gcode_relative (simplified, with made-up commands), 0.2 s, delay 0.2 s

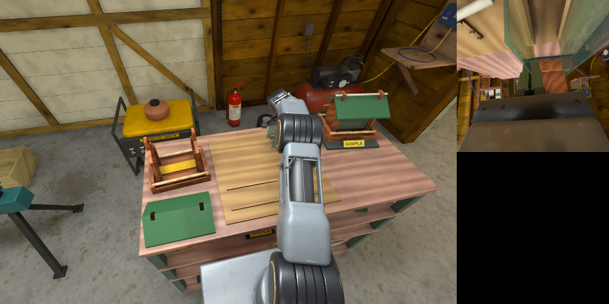R 640 -279 981, 0 -53 -85, 100 0 0, 2. Base. Head -12 48. Camera 17 150 1600, 65 -14 -74, -21 -98 0

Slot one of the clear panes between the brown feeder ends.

G91 G1 X0.1 Y0.0 Z12.4 A0.0 B0.0 C0.0 S0.0
